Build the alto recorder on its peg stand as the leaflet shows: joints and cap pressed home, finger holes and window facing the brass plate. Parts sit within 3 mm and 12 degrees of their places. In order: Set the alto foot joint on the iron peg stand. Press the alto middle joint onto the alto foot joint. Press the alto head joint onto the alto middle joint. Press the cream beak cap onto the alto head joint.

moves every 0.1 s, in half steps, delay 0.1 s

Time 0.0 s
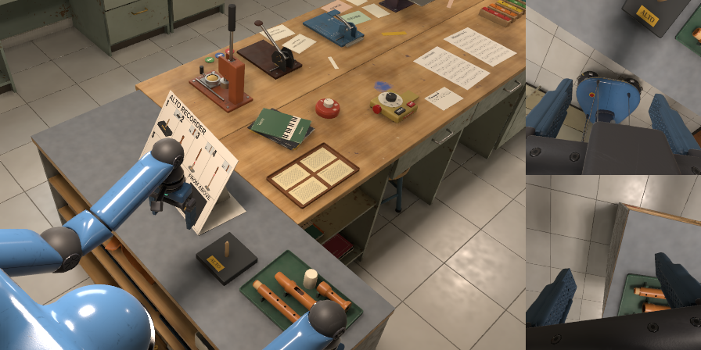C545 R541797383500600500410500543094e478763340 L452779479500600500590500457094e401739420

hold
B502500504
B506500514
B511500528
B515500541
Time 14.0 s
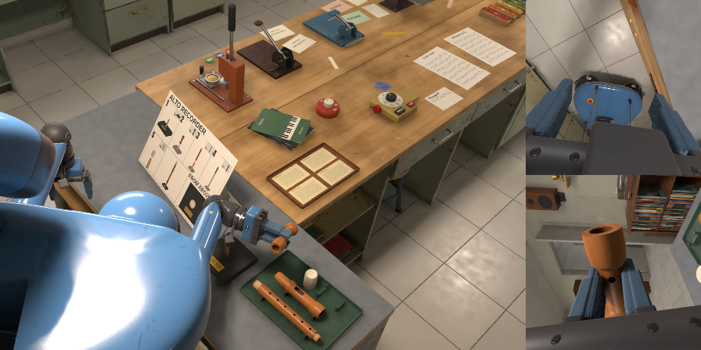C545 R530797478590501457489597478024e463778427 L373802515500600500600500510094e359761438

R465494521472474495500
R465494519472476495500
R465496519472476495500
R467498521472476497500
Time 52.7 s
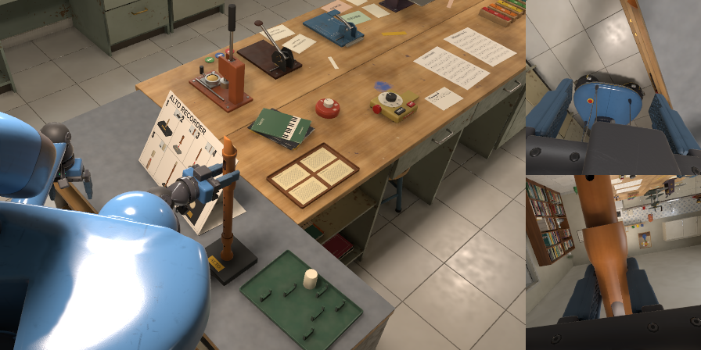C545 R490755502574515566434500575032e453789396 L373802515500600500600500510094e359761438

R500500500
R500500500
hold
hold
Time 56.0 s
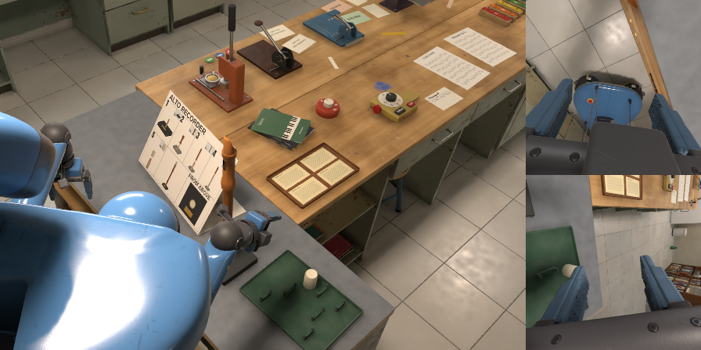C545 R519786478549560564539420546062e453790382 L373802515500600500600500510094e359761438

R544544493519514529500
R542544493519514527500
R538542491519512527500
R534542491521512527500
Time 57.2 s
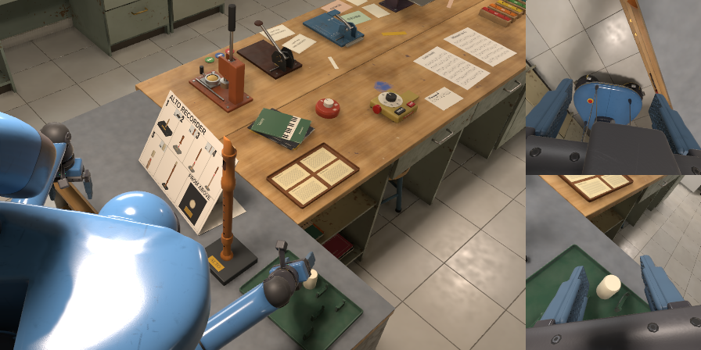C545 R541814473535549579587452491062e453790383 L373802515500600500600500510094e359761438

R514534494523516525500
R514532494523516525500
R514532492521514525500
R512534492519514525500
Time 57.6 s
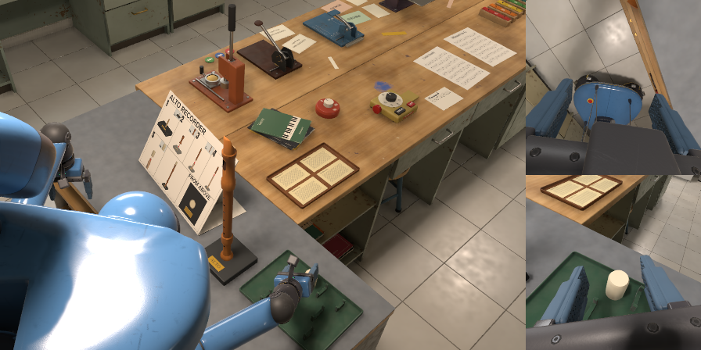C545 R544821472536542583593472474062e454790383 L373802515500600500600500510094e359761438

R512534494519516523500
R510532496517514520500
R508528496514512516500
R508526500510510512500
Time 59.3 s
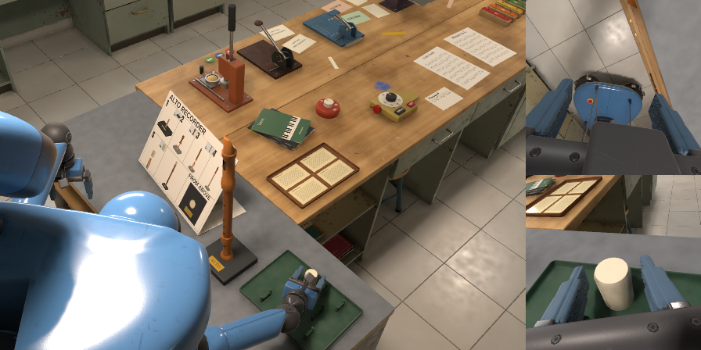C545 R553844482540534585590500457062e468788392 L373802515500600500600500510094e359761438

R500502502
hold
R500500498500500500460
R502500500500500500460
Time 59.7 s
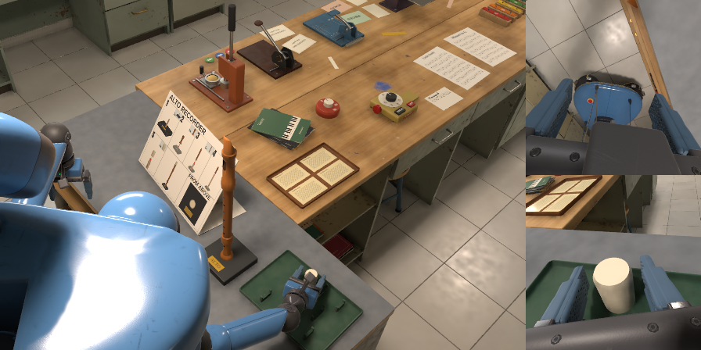C545 R553844483540534585590500457062e470788394 L373802515500600500600500510094e359761438

R502500500500500500460
R500498500500500500460
R498500500500500500460
R498500500
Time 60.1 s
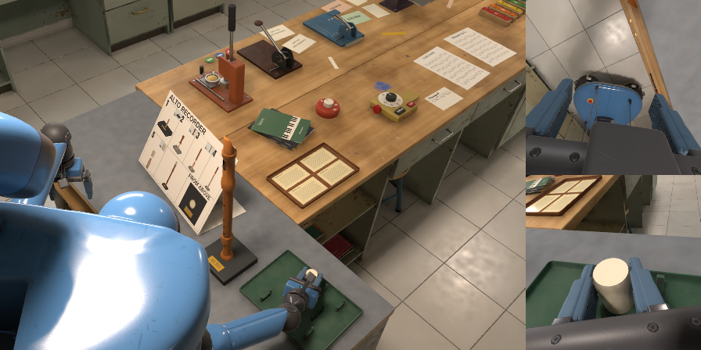C545 R554844483540534585590500457039e470788394 L373802515500600500600500510094e359761438

hold
hold
R500476500
R500452500
R496432506502496500500
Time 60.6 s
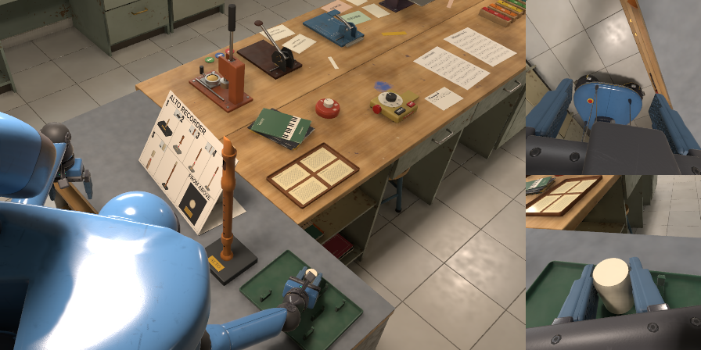C545 R553842483540534585590500457038e469788393 L373802515500600500600500510094e359761438

R488418512506488500500
R482406516506482498500
R475400519506478498500
R469396519506474498500
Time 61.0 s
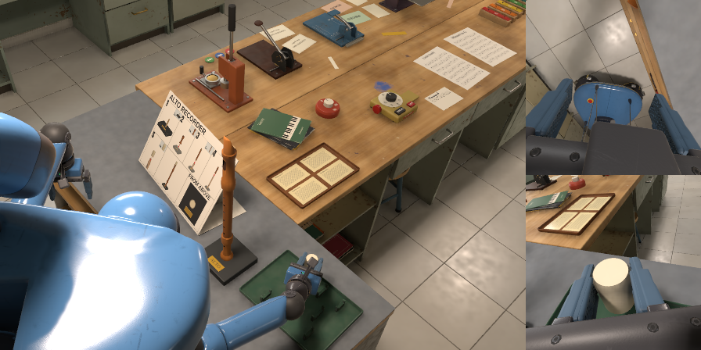C545 R551825485534532588593500464038e466789391 L373802515500600500600500510094e359761438

R466396517506472498500
R464396515504470498500
R462396515504470498500
R462396513504472498500
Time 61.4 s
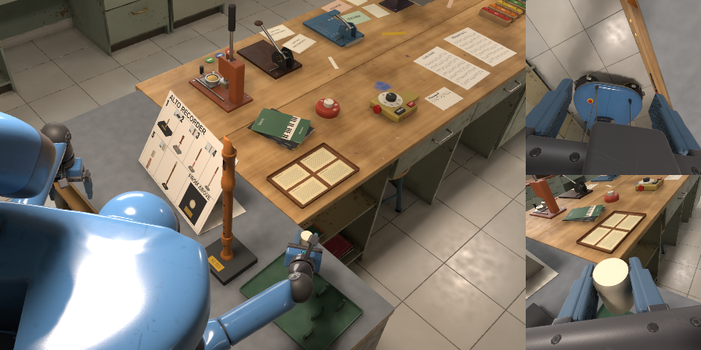C545 R544802489516529595599500484038e467789391 L373802515500600500600500510094e359761438

R462396513504472500500
R462396511502472500500
R462396511502474500500
R460398511502474502500
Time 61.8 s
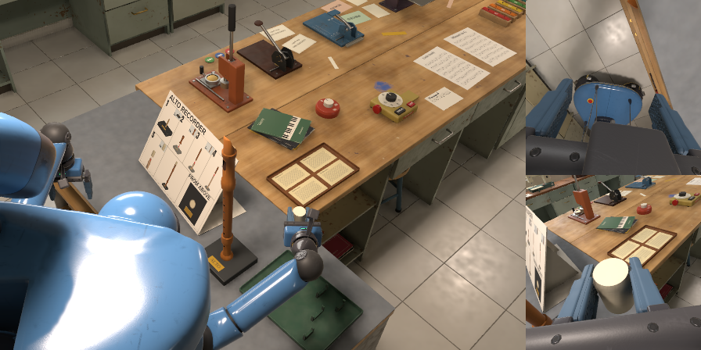C545 R535779492496527596600499504038e473787395 L373802515500600500600500510094e359761438

R458398511502472502500
R458398511500474500500
R456400511500474500500
R454400509500474500500
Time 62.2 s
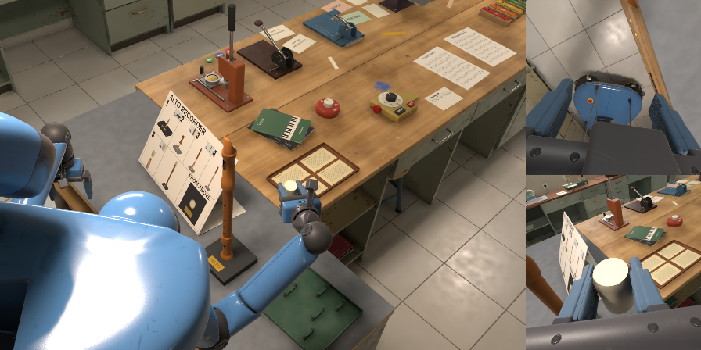C545 R526757494478527594597500523038e483783402 L373802515500600500600500510094e359761438

R452402509500474498500
R448404509500474498500
R444406509498474500500
R440408508498474498500
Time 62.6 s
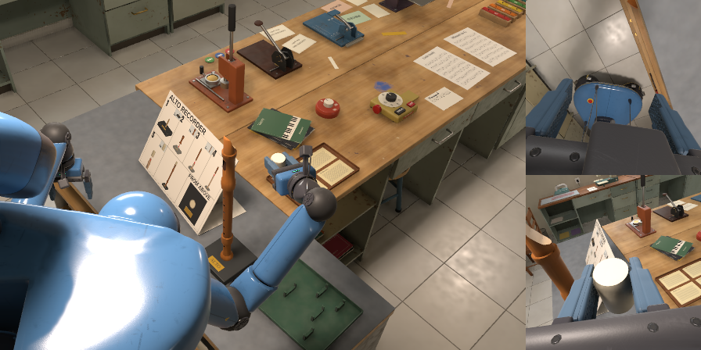C545 R515735496460528587591499542038e493776412 L373802515500600500600500510094e359761438

R436412510498474498500
R430422512496474498500
R424434514494474496500
R426454516496476498500
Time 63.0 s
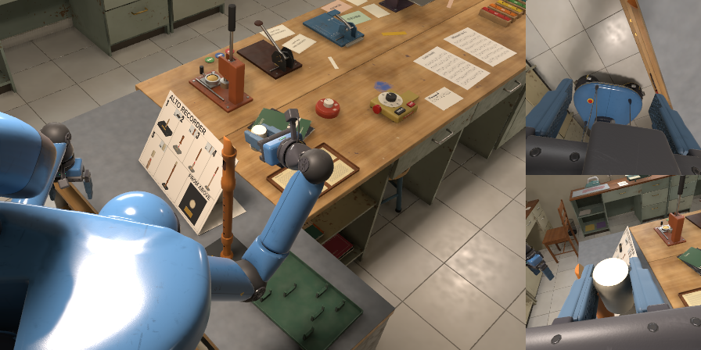C545 R501716499444531577581499559038e501765425 L373802515500600500600500510094e359761438

R432476514496480498500
R450502511498486498500
R470518507498490500500
R486514502
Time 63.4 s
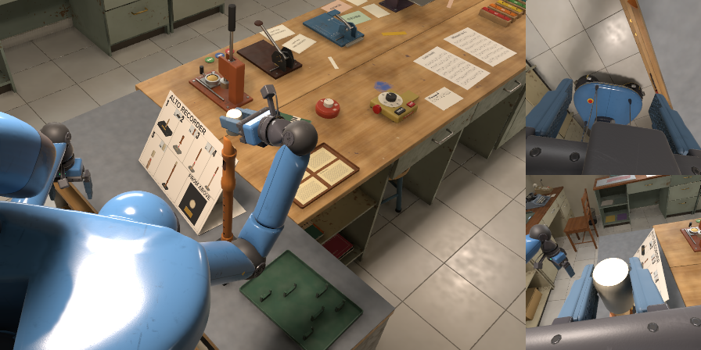C545 R486711502434534567571500571038e499760434 L373802515500600500600500510094e359761438

hold
hold
hold
R500506500
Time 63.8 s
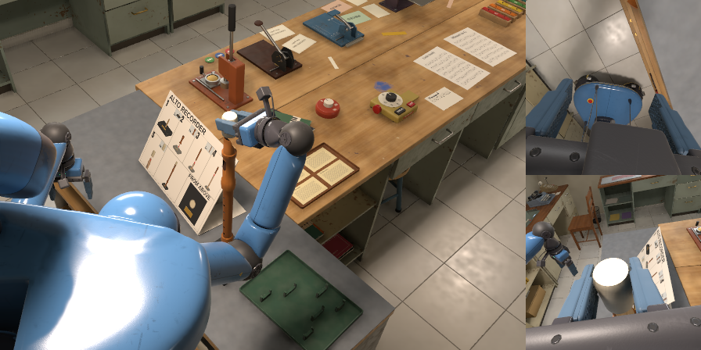C545 R485712502432534565569501572038e498761434 L373802515500600500600500510094e359761438

R500512500
R500512498
R502510498
R502510500
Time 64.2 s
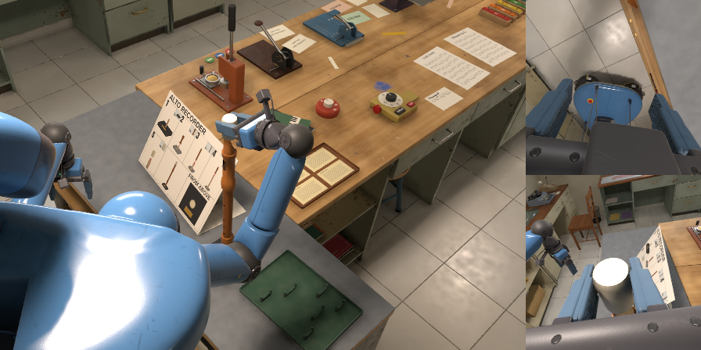C545 R484715502432534565569501572038e497762433 L373802515500600500600500510094e359761438

R500514500
R498520498
R498524498
R500528500
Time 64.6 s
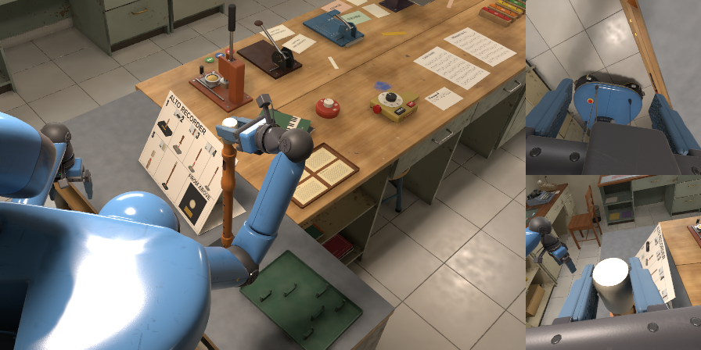C545 R485718502432534565569501572038e496764431 L373802515500600500600500510094e359761438

R500530500
R500530500
R500528500
R500524498500500498500
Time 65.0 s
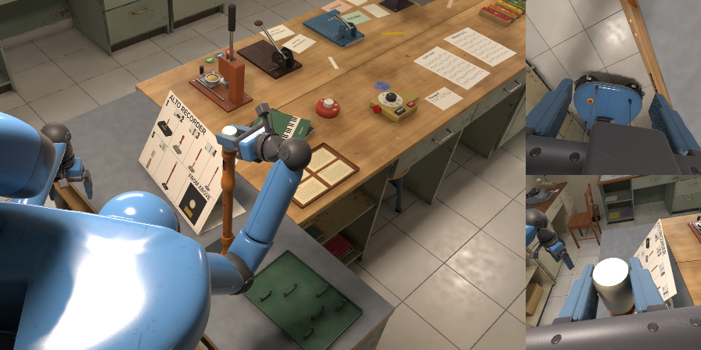C545 R485725502432534565569500572038e493768428 L373802515500600500600500510094e359761438

R500520498
R500516500
R502518500
R502522502496500498500
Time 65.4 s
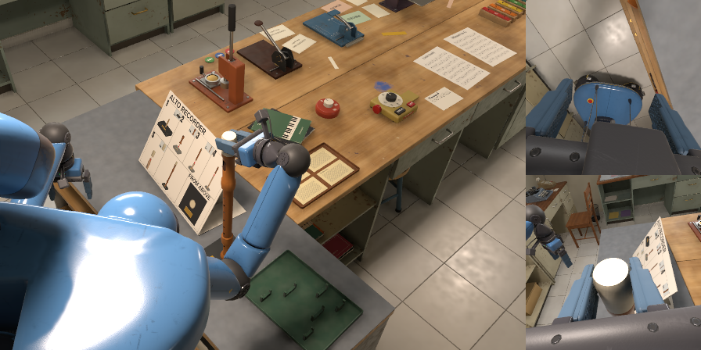C545 R484728502432534565569500572038e491770426 L373802515500600500600500510094e359761438

R504524506
R504524506
hold
R502516506496500498500
R504508506
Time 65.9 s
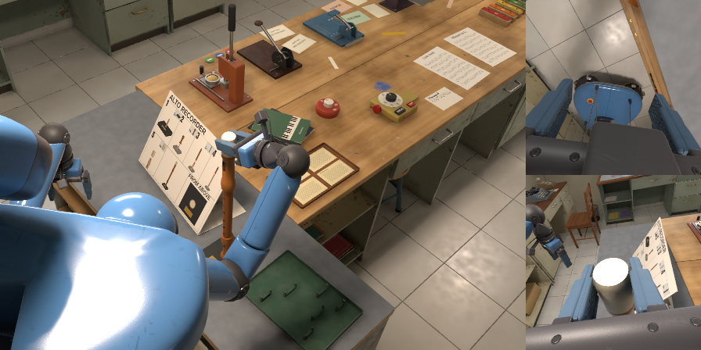C545 R484728502432534565569499572038e491770426 L373802514500600500600500510094e359761438

R504502506498500500500
R502494504
R500490500
R498488498
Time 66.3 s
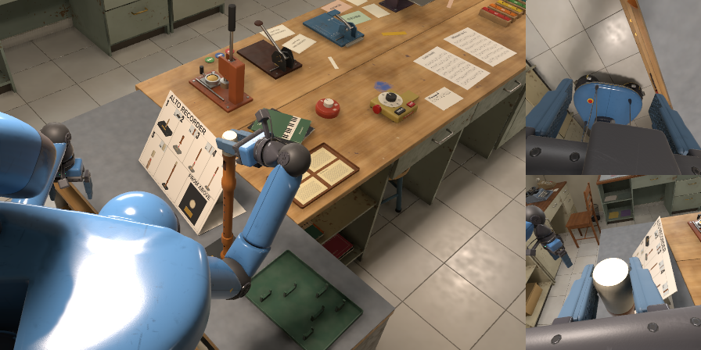C545 R485728503432534565569500572038e492770426 L373802515500600500600500510094e359761438

hold
hold
hold
hold
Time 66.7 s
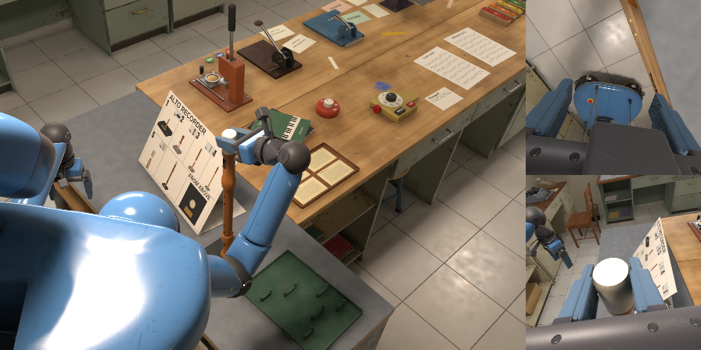C545 R484726502432534565569500572038e492769427 L373802515500600500600500510094e359761438

R502504500
R500508498
R500506498
R500502498500500500532
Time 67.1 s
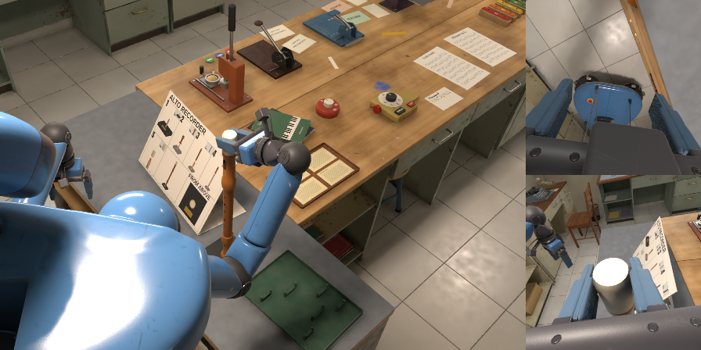C545 R485727503432534565569500572038e492770427 L373802515500600500600500510094e359761438

hold
hold
hold
hold
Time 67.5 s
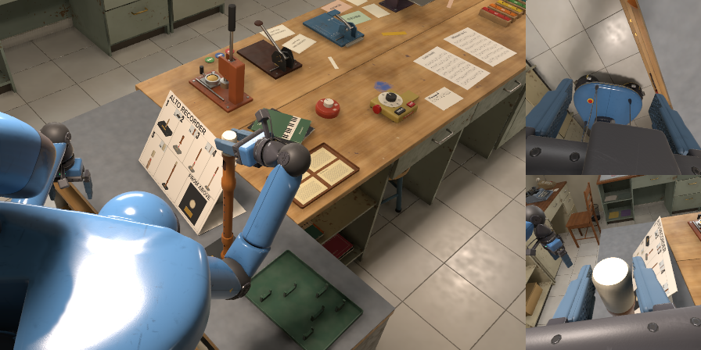C545 R485728502432534565569500572053e492770426 L373802515500600500600500510094e359761438

hold
R502498498
R512492486
R527486473
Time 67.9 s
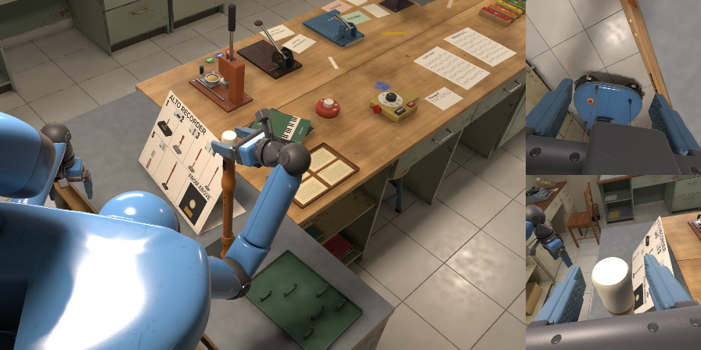C545 R485728502432534565569500572070e492770426 L373802515500600500600500510094e359761438

R541480461
R547476453
R547476453
R543478457
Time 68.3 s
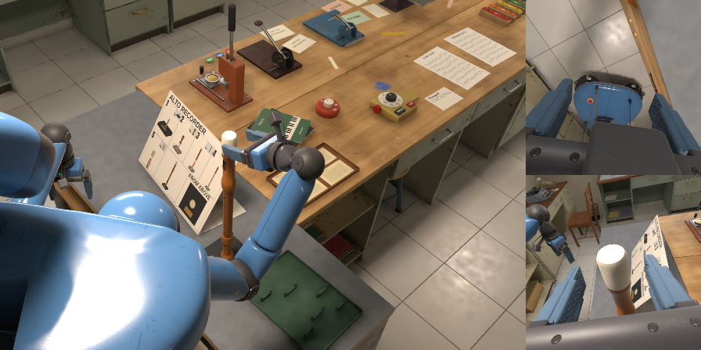C545 R493724494432534565569500572070e498768424 L373802515500600500600500510094e359761438

R535482467
R527486475
R514492486
hold
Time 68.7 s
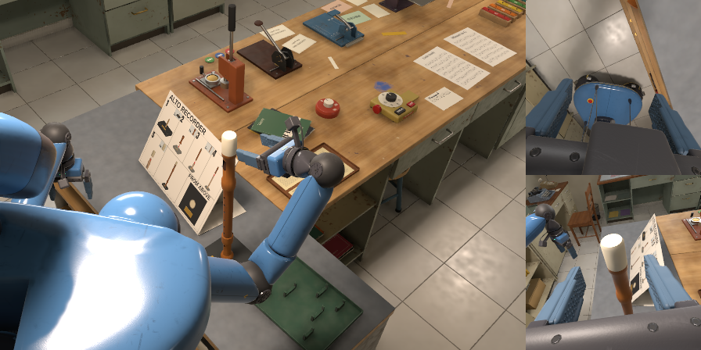C545 R501720486432534565569500572070e504765421 L373802515500600500600500510094e359761438

hold
hold
hold
hold
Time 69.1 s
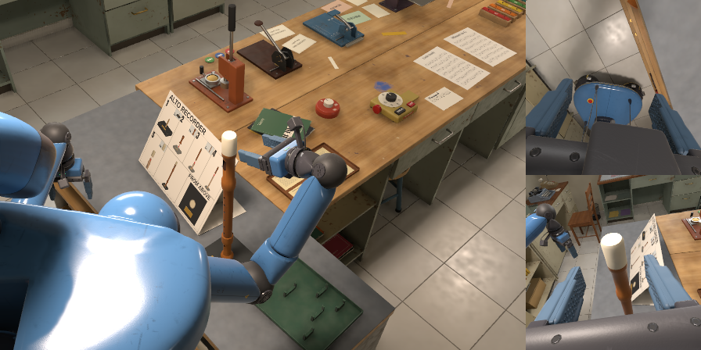C545 R502719486432534565569500572070e505765421 L373802515500600500600500510094e359761438

hold
hold
hold
hold
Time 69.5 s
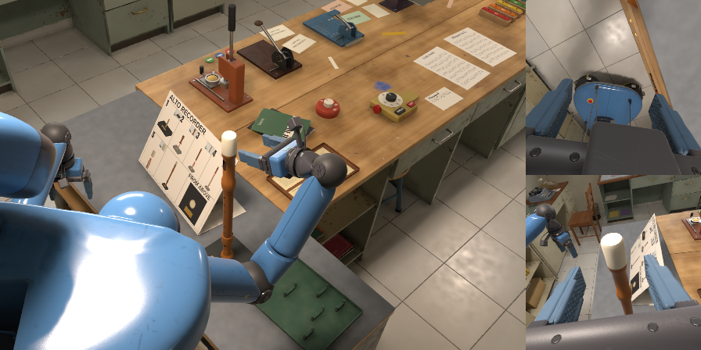C545 R502719486432534565569500572070e505765421 L373802515500600500600500510094e359761438

done
